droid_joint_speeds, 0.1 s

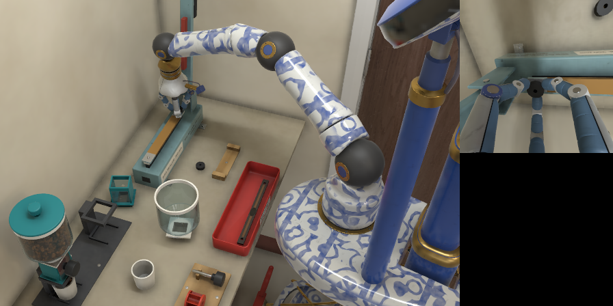R joints 26 61 40 59 -45 71 -55, 669 -116 888, 3 -13 -99, 39 92 -11, 23, tips 0 -20 147, 16 9 146, -16 11 147. Torso joints 514. Base. Camera -165 931 2022, 37 -60 -71, -85 -52 -1

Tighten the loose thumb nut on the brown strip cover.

[-0.11, -0.14, -0.31, 0.08, 0.27, -0.15, 1.96, 0.95, 0.000, 0.000, 0.000, 0.000, 0.000, 0.000, 0.000, 0.000, 0.000, -0.002, 0.000, 0.000, 0.00]
